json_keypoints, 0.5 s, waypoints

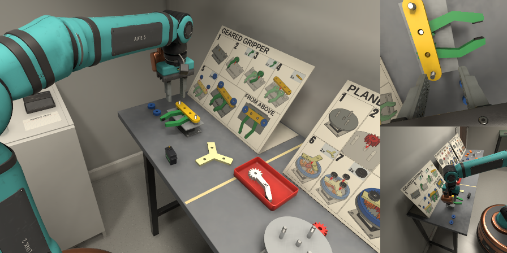R 604 174 112, 0 -1 -100, -99 16 0, 42. Camera 123 -422 568, 54 58 -61, 75 -66 3
{"arm": {"points": [604.1, 175.0, 231.7, 634.9, 169.4, 111.8, 573.6, 179.1, 111.6]}}

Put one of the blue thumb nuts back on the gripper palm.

{"arm": {"points": [581.9, 254.7, 173.0, 612.6, 249.5, 53.0, 551.2, 259.2, 53.0]}}
